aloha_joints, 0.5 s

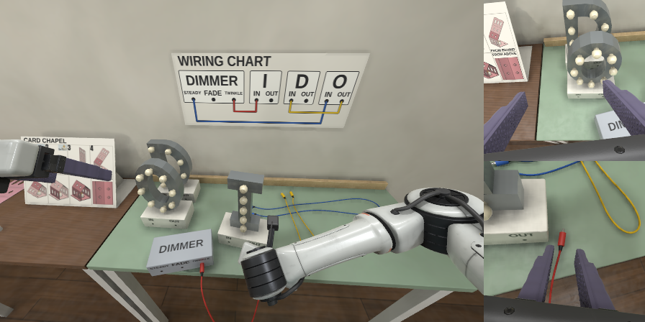R joints 78 17 -108 118 -136 98 128, 418 -81 68, 50 -21 -84, -38 -92 0, 31. L joints 22 79 11 134 -107 93 45, 441 380 349, 67 6 -74, 9 -100 0, 111. Torso joints 402. Base. Head 2 34. Camera 158 3 590, 83 3 -56, 3 -100 0
[0.382, 1.377, 0.193, 2.336, -1.861, 1.617, 0.777, 0.87, 1.364, 0.295, -1.879, 2.052, -2.376, 1.706, 2.242, 0.24, 0.402, 0.000, 0.000, 0.000, 0.034, 0.595]

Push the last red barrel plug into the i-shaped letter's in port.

[0.383, 1.378, 0.193, 2.336, -1.860, 1.617, 0.777, 0.87, 1.347, 0.373, -2.039, 2.049, -2.628, 1.521, 2.203, 0.20, 0.402, 0.000, 0.000, 0.000, 0.034, 0.595]
